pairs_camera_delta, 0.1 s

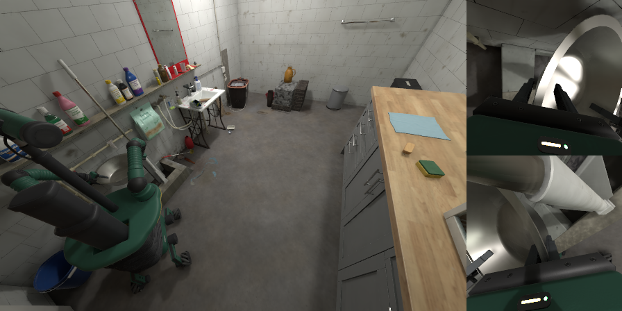R -952 102 1555, -42 80 44, 78 6 63, 13. L -1175 227 1425, 16 27 95, 51 -85 16, 50. Base. Camera 1648, -9 -69 -71

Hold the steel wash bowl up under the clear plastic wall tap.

R: position x=+0 y=-1 z=-2 rotation rx=-0.6 ry=-0.8 rz=+0.8 grip=-13 | L: position x=-2 y=-3 z=-11 | base forward=+0 left=+0 turn_left=+0.0
